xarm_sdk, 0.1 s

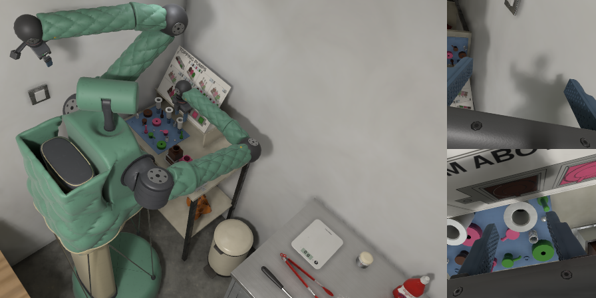R 624 224 145, 0 0 -100, 0 -100 0, 58. L 8 365 749, 23 51 -83, -12 86 50, 110. Base. Camera -418 -879 1713, 52 38 -76, 72 -68 15
right.set_servo_cartesian([623.8, 224.4, 145.5, 180.0, -0.2, -0.2])
right.set_gripper_position(445)
left.set_servo_cartesian([7.5, 364.8, 748.6, 149.0, 15.1, 179.1])
left.set_gripper_position(850)
base.move(0.0, 0.0, 0.0)

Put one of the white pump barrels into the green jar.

right.set_servo_cartesian([623.5, 225.1, 133.9, 179.9, -0.1, -0.2])
left.set_servo_cartesian([7.7, 365.1, 748.5, 149.0, 15.1, 179.1])
base.move(0.0, 0.2, 0.0)
